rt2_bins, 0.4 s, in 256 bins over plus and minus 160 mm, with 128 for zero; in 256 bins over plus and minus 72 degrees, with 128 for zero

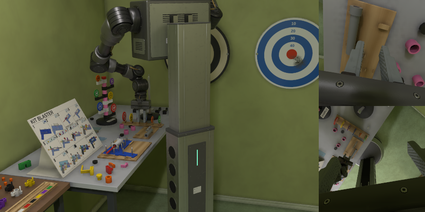R 591 -228 642, 0 0 -100, 0 -100 0, 110. L 329 38 96, 0 1 -100, 71 70 0, 26. Base. Camera -1521 959 716, 84 -48 -25, -50 -87 -3

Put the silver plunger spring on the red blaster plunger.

0 128 128 128 128 128 128 0 160 81 108 128 128 128 194 128 128 128
